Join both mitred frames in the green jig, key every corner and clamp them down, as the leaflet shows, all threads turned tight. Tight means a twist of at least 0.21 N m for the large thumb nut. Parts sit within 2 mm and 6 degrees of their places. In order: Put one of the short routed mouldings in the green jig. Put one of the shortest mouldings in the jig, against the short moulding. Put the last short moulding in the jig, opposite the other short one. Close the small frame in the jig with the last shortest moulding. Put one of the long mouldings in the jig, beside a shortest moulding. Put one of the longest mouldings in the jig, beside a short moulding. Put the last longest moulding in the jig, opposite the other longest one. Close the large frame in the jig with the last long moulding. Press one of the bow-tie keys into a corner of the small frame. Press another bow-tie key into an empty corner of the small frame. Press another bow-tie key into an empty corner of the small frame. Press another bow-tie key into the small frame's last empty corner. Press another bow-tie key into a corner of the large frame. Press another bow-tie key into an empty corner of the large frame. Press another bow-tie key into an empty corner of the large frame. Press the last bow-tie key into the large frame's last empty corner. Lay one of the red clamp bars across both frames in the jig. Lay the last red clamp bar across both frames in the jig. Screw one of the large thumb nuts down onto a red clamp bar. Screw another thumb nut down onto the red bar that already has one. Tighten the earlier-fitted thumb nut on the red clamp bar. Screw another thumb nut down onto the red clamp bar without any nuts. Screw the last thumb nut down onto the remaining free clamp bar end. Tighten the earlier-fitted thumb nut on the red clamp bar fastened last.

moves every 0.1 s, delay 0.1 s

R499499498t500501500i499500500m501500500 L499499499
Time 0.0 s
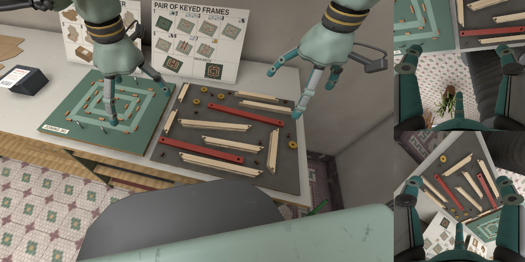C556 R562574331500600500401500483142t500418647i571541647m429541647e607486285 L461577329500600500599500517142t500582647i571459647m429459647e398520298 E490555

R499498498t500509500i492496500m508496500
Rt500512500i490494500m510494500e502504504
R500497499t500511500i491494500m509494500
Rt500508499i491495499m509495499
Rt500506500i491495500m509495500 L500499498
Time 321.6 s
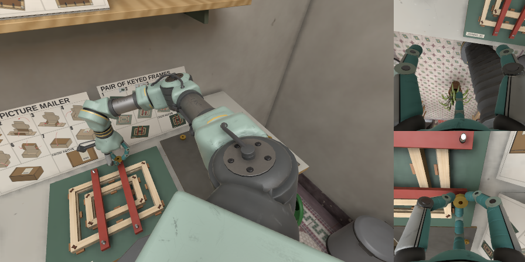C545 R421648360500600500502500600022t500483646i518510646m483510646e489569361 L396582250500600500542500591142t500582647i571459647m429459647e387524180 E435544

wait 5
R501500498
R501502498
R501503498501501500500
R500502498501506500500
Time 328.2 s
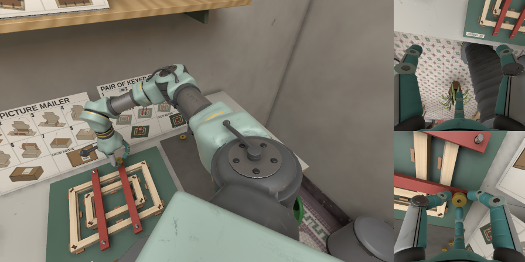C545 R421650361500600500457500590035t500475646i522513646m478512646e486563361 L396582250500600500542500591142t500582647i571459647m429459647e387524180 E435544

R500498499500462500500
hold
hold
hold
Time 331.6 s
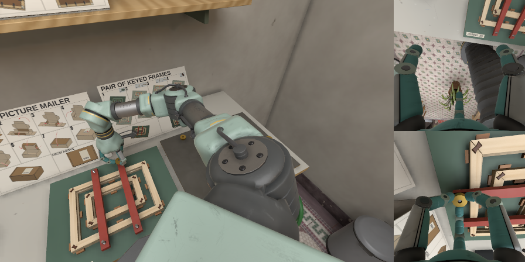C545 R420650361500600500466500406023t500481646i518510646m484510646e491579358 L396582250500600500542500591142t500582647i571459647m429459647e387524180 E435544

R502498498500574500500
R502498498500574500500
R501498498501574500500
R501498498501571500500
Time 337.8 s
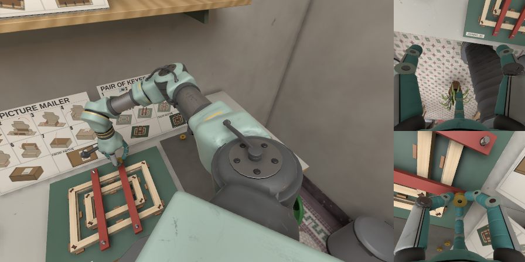C545 R421650361500600500492500600023t500481646i519509646m484509647e487564361 L396582250500600500542500591142t500582647i571459647m429459647e387524180 E435544

R501498498501576500500
R501498499500576500500m513493493
R501498499500576500500
R501498499500575500500e501514497
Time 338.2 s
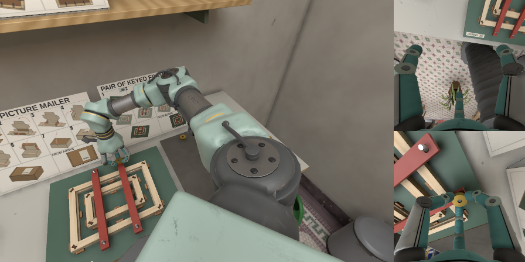C545 R421650360500600500572500569023t500481646i518509646m484509647e488567361 L396582250500600500542500591142t500582647i571459647m429459647e387524180 E435544

R501498499501575500500
R501498499501576500500
R502498499501576500500
R502498499500576500500
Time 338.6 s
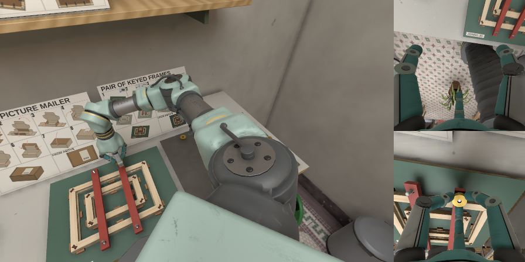C545 R421650360500600500599500488023t500480646i518509646m483509647e489571360 L396582250500600500542500591142t500582647i571459647m429459647e387524180 E435544

R502498499500575500500i485496493m514493493
R502498499500576500500
R502498499501576500500
R502498499501576500500
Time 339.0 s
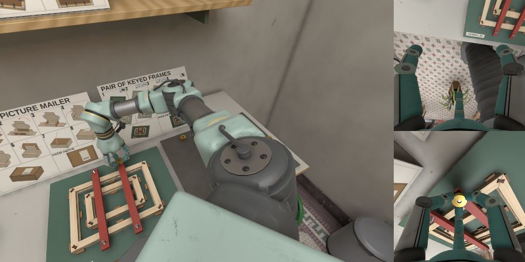C545 R421650360500600500553500415023t500480646i517510646m483509647e490575359 L396582250500600500542500591142t500582647i571459647m429459647e387524180 E435544

R502498499500575500500
R502498498500575500500
R502498498500575500500
R502498498500576500500
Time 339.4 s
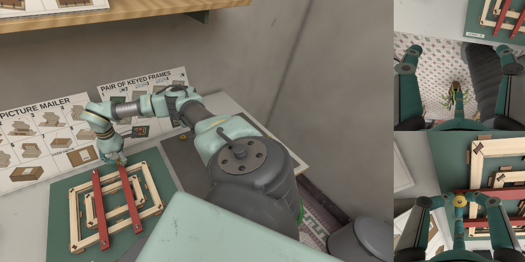C545 R421650361500600500468500405023t500481646i517510646m482509647e491579358 L396582250500600500542500591142t500582647i571459647m429459647e387524180 E435544

R502498498500576500500i486494494m516494493
R502498498500576500500
R502498498500575499500
R501498497500571500500
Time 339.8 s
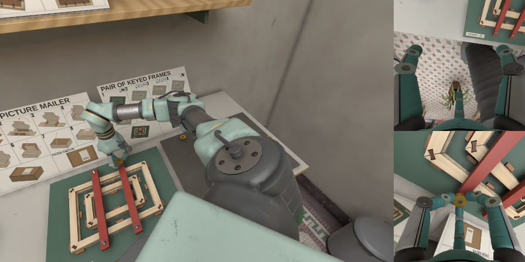C545 R421650361500600500406500465023t500482646i518511647m483510647e492584357 L396582250500600500542500591142t500582647i571459647m429459647e387524180 E435544

R501498497500551500500
Ri485493492m515492492
R501498498
hold
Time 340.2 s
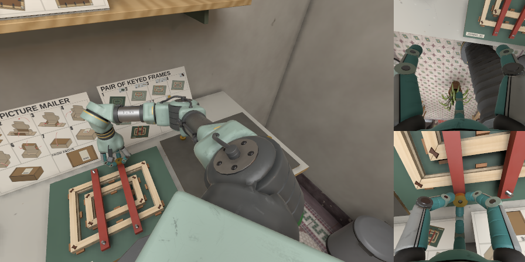C545 R421650361500600500402500520023t500482646i518511647m483511647e492587356 L396582250500600500542500591142t500582647i571459647m429459647e387524180 E435544

hold
R501498498500499500500t500506497i488495495m511494495
R501497498500494500500t500502499i496498499m504498499
R501498498500474500500t500499500i501500500m499500500
R500498498500450500500t500498500i502501500m499501500
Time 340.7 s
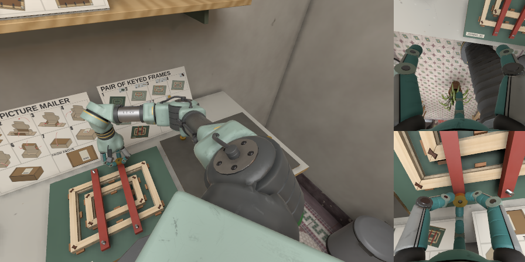C545 R421650361500600500401500516025t500481646i518511647m482511647e492586356 L396582250500600500542500591142t500582647i571459647m429459647e387524180 E435544

R500498498500433500500t500497500i503501500m498502500
R500498498500426500500t500496500i503501500m498502499
R501498499500425500500m498502499
R501498499500425500500
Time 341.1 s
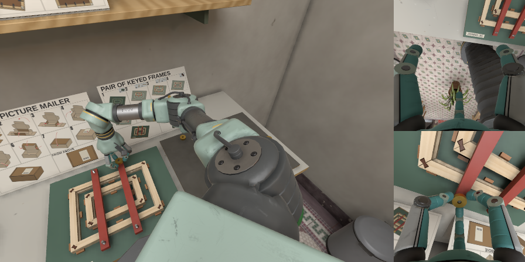C545 R421650360500600500417500444032t500477646i521512647m479512647e491581358 L396582250500600500542500591142t500582647i571459647m429459647e386524180 E435544

R501498499500425500500m499501500
R501498499500425500500t500499500
R501498499500424500500
R501498499500424500500t500499500
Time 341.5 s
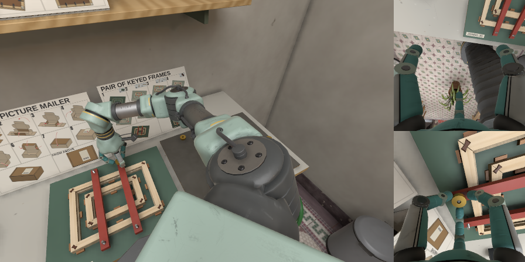C545 R421650360500600500490500400034t500476646i522513647m478513647e490577359 L396582250500600500542500591142t500582647i571459647m429459647e386524180 E435544

R501498499500424500500
R500498499500425500500
R500498498500425500500m500499500
R501498498500424500500
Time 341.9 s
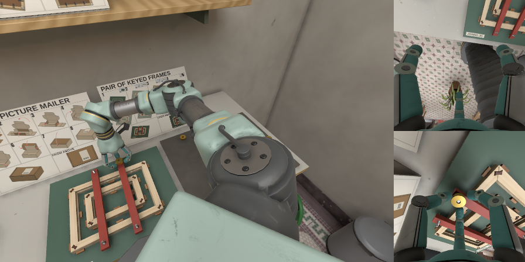C545 R421650361501600500571500430034t500475646i522513647m478513647e489573360 L396582250500600500542500591142t500582647i571459647m429459647e386524180 E435544

R501498498500424500500
R501498499499424500500
R500498499499425500500
R500498499499425500500t500499500
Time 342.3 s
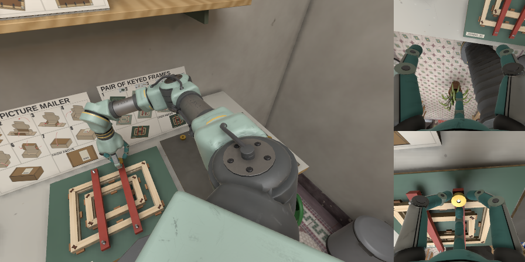C545 R421650361501600500599499511034t500475646i522513647m478512647e488569360 L396582250500600500542500591142t500582647i571459647m429459647e387524180 E435544

R501498498500424501500
R501498498500424500500
R501498498500424500500
R500498499500425500500
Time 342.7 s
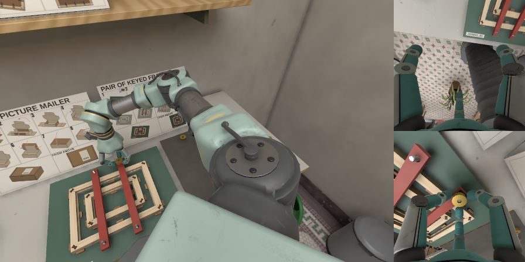C545 R421650360500600500554500584035t500474646i522513647m478512647e487565361 L396582250500600500542500591142t500582647i571459647m429459647e387524180 E435544

R501498499500425500500
R501498499500424500500
R501498498500424500500
R501498498500428500500
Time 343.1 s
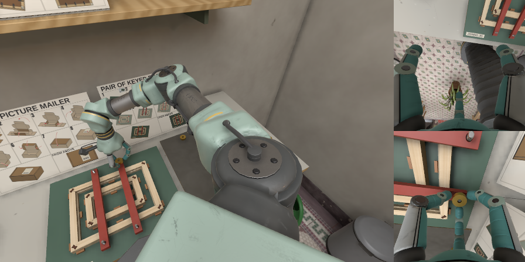C545 R421650361500600500468500595035t500474646i522513647m478512647e486563361 L396582250500600500542500591142t500582647i571459647m429459647e387524180 E435544

R501498498500449500500
hold
hold
hold
